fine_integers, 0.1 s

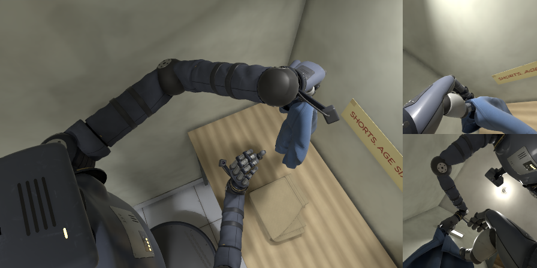R 504 24 1171, 74 -7 67, -66 6 74, 52, tips 15 13 124, 21 80 125, 4 80 125, -12 81 122, -27 83 109. L 649 30 1340, 21 5 -98, -95 -22 -21, 0, tips 14 -38 125, 22 -51 126, 6 -52 127, -13 -47 122, -27 -49 109. Base. Camera 251 -180 1916, 19 42 -89, 83 -55 -9
50431,2423,117126,6777,6196,13885,5178,1494,1336,12420,2097,8001,12505,409,8028,12517,-1243,8077,12171,-2721,8268,10893,64873,2989,133992,-23217,18472,-1990,0,1380,-3841,12497,2186,-5144,12603,562,-5211,12681,-1262,-4706,12165,-2720,-4905,10931,0,0,0

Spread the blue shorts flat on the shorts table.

50081,2424,117279,6757,6175,13894,5248,1506,1308,12422,2094,8004,12502,407,8046,12516,-1246,8060,12169,-2734,8354,10895,64467,2959,134242,-23203,18454,-2032,0,1968,-7667,10484,1901,-2825,11521,505,-3934,12004,-1241,-4693,12112,-2703,-4953,10927,3279,11,85
